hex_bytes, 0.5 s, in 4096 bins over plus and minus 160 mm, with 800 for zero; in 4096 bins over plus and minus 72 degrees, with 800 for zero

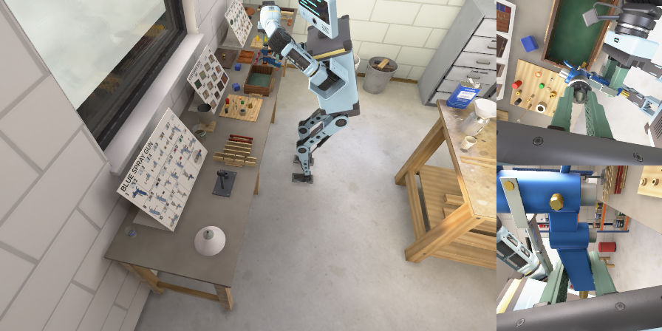R 192 1034 1653, -11 8 -99, -24 97 10, 28. L 118 901 1685, -1 100 1, 100 1 -9, 17. Base. Camera 2079, 0 79 61, 100 -1 0

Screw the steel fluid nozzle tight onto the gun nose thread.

800800800800800800FF680180580A7F9804E64FF3800800800
